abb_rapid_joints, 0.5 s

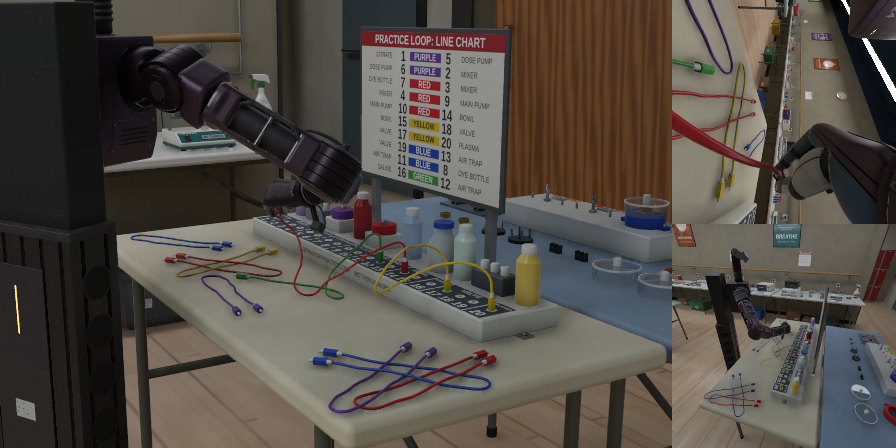R joints 20 61 -45 105 -47 42 39, 421 -127 114, 61 53 -58, -48 84 26, 0, tips 5 30 104, 14 45 106, 6 38 53, -9 36 47, -19 36 43. Torso joints 647. Base. Camera -1146 -1191 526, 84 49 -22, 50 -86 0
MoveAbsJ [20.0,60.9,-44.7,105.1,-47.0,41.8,38.6], vmax, fine, tool0;
g_MoveTo 0.0;
Set_thumb [4.7,30.3,104.4];
Set_index [14.3,45.3,105.8];
Set_middle [5.6,37.6,52.6];
Set_ring [-8.8,36.5,46.9];
Set_little [-18.5,35.5,42.9];
Set_torso [647.3];
Set_base [0.0,0.0,0.0];

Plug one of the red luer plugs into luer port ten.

MoveAbsJ [30.0,48.6,-55.8,92.3,-58.9,68.8,26.2], vmax, fine, tool0;
Set_thumb [18.2,55.2,94.4];
Set_index [18.6,23.5,94.8];
Set_middle [5.6,37.6,52.5];
Set_ring [-9.1,35.9,46.5];
Set_little [-18.2,35.5,43.0];
